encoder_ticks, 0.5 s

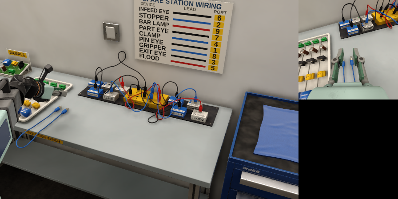R joints -32 82 75 75 -52 -42 -107, 753 307 110, 85 -7 -51, -15 -98 -12, 28. Torso joints 684. Base. Camera -130 -475 753, 79 33 -52, 39 -92 1
1679,2979,75,75,1461,1576,826,28,684,0,0,2048

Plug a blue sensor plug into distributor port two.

1682,2929,74,74,1409,1635,790,28,684,0,0,2048
